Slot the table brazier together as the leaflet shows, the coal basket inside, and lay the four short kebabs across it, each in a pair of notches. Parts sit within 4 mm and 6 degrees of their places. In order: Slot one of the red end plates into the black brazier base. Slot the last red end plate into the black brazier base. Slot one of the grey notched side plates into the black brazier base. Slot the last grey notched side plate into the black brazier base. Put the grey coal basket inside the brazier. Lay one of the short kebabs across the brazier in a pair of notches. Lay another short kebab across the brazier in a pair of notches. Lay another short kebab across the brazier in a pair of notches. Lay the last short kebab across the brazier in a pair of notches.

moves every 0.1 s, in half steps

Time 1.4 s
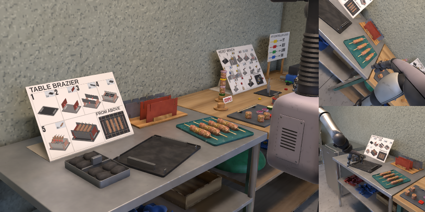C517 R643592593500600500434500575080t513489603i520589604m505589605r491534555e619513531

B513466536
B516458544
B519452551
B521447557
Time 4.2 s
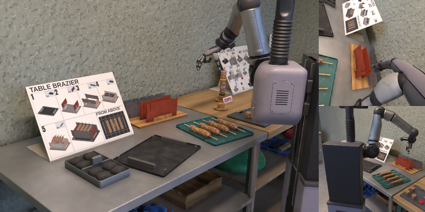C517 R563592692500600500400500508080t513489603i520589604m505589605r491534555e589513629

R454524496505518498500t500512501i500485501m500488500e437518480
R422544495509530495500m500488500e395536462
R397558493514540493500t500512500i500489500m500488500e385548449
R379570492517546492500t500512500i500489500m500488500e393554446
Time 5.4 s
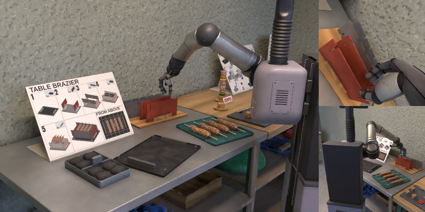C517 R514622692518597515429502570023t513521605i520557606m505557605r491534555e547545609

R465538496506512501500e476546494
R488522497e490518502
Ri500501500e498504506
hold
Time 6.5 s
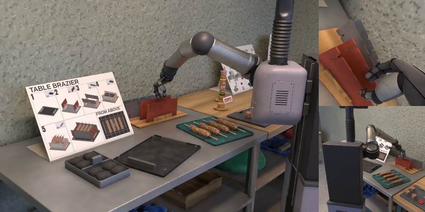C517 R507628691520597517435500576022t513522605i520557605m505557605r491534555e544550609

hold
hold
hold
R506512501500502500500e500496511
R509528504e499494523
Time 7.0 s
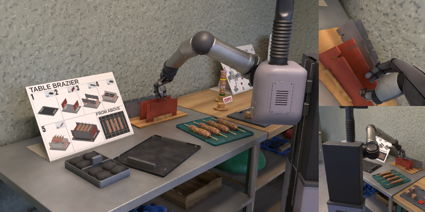C517 R508629692520597517435500576022t513522605i520557605m505557605r491534555e545550609

R509544504e497498533
R506550502e493506532
R503546499e493510525
R503536497t500505500i500496500m500496500e494508519
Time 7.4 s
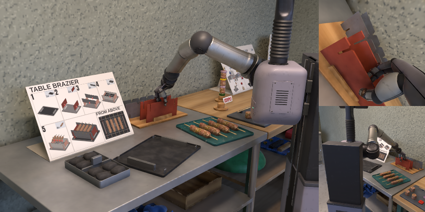C517 R509637692520597517435500576022t513522605i520557605m505557605r491534555e544550614

R502522496i500495500m500495500e497506512
Rt500505500i500495500m500495500e499502508
R501504498t500505500i500495500m500495500
Rt500505500i500495500m500495500
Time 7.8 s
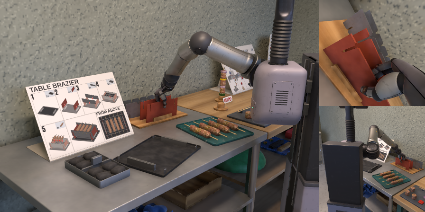C517 R509640692520597517435500576010t513528605i520551606m505550606r491534555e543551616

Rt500505500i500495500m500495500
Rt500505500i500494500m500494500
Rt500505500i500494500m500494500
Rt500505500
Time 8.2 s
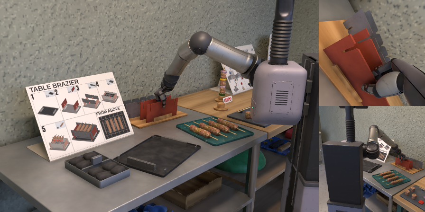C517 R509640692520597517435500576001t513532605i520545606m505545606r491534555e543551616

Rt500507497i499496498m500497498
Rt502520491i497491495m499491494r500501498
Rt504531482i496485492m499486490r500500497
Rt505532480i496484491m498485490
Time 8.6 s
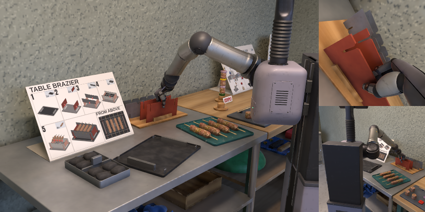C517 R509640692520597517435500576000t513534604i518544605m504544605r491534553e543551616

Rt505532481i497483491m499484490r500500498
Rt505531482r500500498
Ri497483492r500500498
Rr500500498
R502494496
Rr500501498
hold
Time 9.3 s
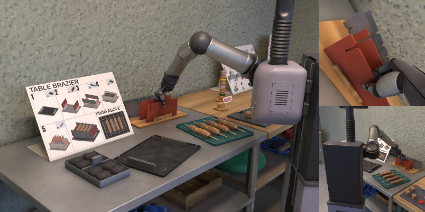C517 R509640692520597517435500576000t513534604i519544605m505544605r491534549e543551616

hold
R503472497r500501498
R503448497
R503426497
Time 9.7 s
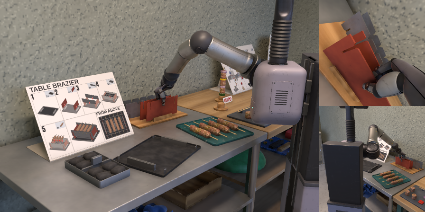C517 R509636692520597517435500576000t513534604i519544605m505544605r491536547e544550614

R503418497
R502430496
R501446498
R501468498501500498500
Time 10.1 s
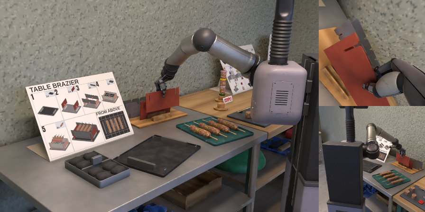C517 R509625692520597517435500576000t513535604i519544606m505544605r491536547e546547610

hold
R502490496
hold
hold
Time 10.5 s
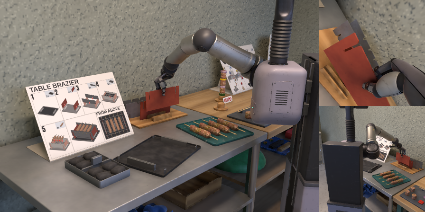C517 R509624692520596517435500576000t513535604i519544606m505544605r491536547e546547609

hold
hold
hold
R503496497
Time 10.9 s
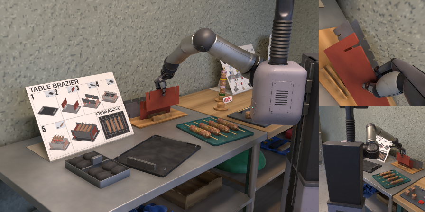C517 R509624692520596517435500576000t513535604i519544606m505544605r491536547e546547609

Rt503531482m499485491r500501500
hold
hold
hold
Re507482514
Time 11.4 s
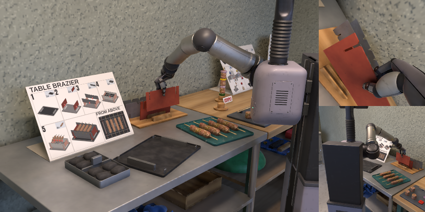C517 R509625692520596517435500576000t513535604i519544606m505544605r491536547e546547609

Re514468528
Re519460536
Re519464536
Re518470534
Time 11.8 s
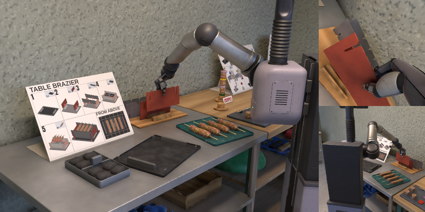C517 R509625692521596517435500576000t513535604i519544606m505544605r491536547e549542614

Re517474531
Re515478530
Re514480528
Re514482528
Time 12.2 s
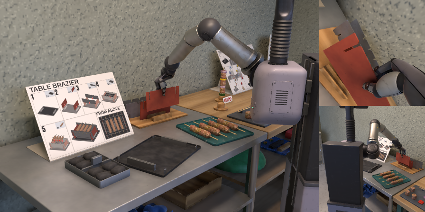C517 R509625692520596517435500576000t513535604i519544606m505544605r491536547e551538618

Re514484528
Re514484528
Re514486528
Re514484528
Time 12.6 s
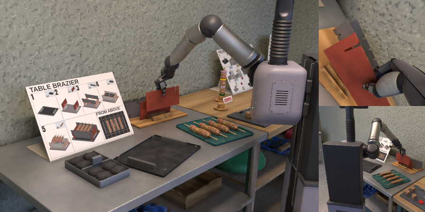C517 R509625692520596517435500576000t513535604i519544606m505544605r491536547e554535623

Re515486530
Re518486534
Re520486539
Rt503530483e522484544
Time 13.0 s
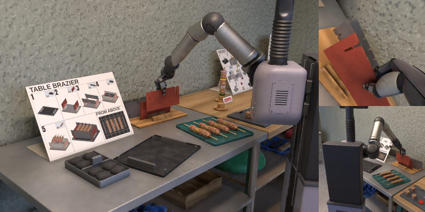C517 R509625692521596517435501576000t513535604i519544606m505544605r491536547e556533628

R502494496e526484550
R503496482502508501500e517488527
R506498461502516501500e505494493
R510498435503528499500e494496458
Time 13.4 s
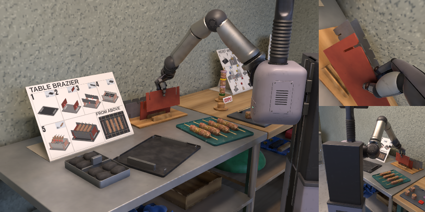C517 R509625691521596516437500578000t513535604i519544606m505544605r491536547e559531632

R513500414503538499500e489500439
R516502400503544499500e490502433
R517504394503548499500e491504440
R518504392501550498500e494506447
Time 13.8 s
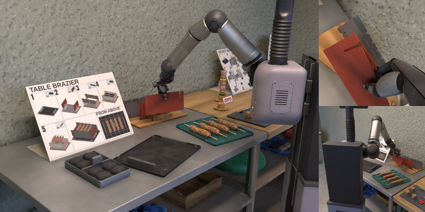C517 R511626675525596512458499591000t513535604i519544606m505544605r491536547e558531621

R518504392502550496500e493508449
R516502392502550496500e493512451
R517502390502550496500e493514451
R517504390501550498500e492514457
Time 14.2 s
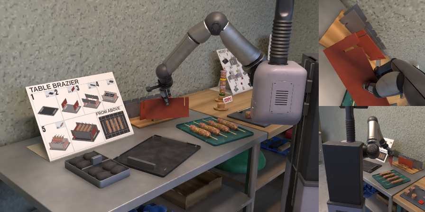C517 R513627658529596506485498599000t513535604i519544606m505544605r491536547e556532613

R518504390501548498500e491514475
R518504390501548498500e489512495
R518504392502550496500e487514501
R517504394502550496500e484518496
